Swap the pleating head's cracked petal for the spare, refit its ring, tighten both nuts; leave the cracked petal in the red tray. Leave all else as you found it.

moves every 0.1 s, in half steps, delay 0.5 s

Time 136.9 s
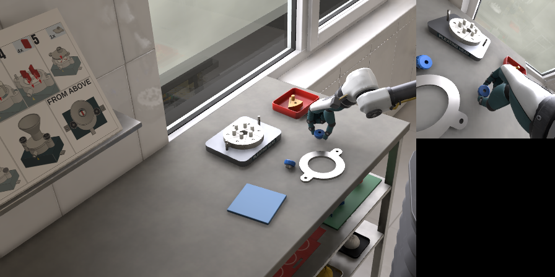C536 R572734580491599492428499569015t515525624i516565625m507545562r490542556l478541551e673668552

hold
hold
hold
hold
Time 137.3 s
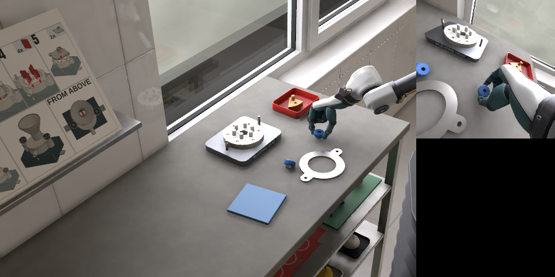C536 R572735582481596481429500571015t515525624i516565625m507545562r490542556l478541551e673660556

R499500497t502512497i501488496
Rt500504499i500496499
Rt500499500i500501500
Rt500497500i501503500
Rt500495500i501505500
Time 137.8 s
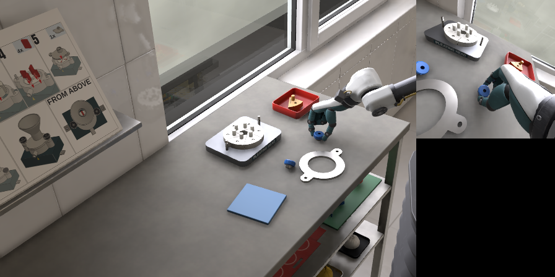C536 R573737581481597482429500571015t515525624i516565625m507545562r490542556l478541551e673663554

Rt499494500i500508500m500499505r500500503l500499504
Rt499497500i499506500m500499506r500499504l500499503
Rm500500506r500498507l501498505
R498494499m500500506r500500504l500500503
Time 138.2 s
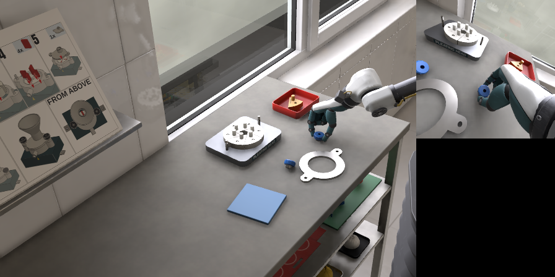C536 R573737581481597482429500571016t516524624i515566625m507545562r490542556l478541551e673664554

R498482496505500496500m500500506r500500504l500500503
R497470494510500490500l500500502
R498466487517500482500r500500502
R499468481522500478500r500500502l501500501
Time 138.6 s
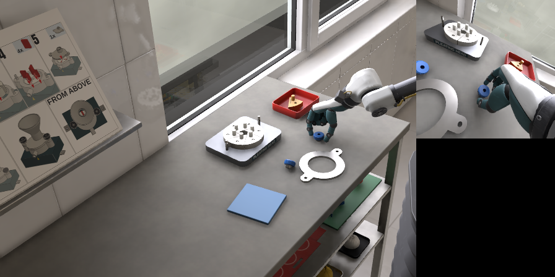C536 R573737581481597482429500571025t515519624i516574625m507544566r490542559l478541553e673664554

R507478467517500482500l501500501
R519492455510500490500r500499501
R532504440507500492500
R539508430507500492500l500499501
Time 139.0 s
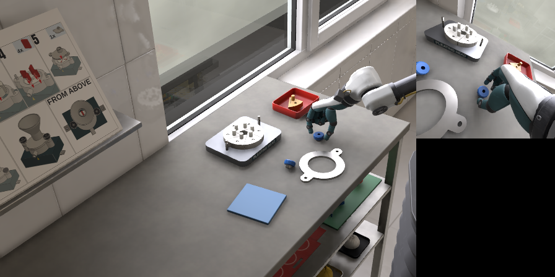C536 R573734581484598485429499571025t515519624i515574625m507544573r490541564l478540557e673661556

R536508433506500494500
R528506444503500495500
R514504469502500497500
R503500488
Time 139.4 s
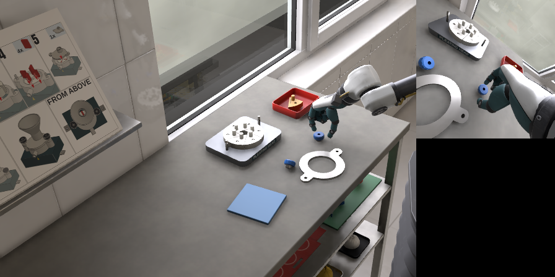C536 R575731576495600496429499571025t515519624i515574625m507544574r490541566l479540559e673663554

hold
hold
hold
hold
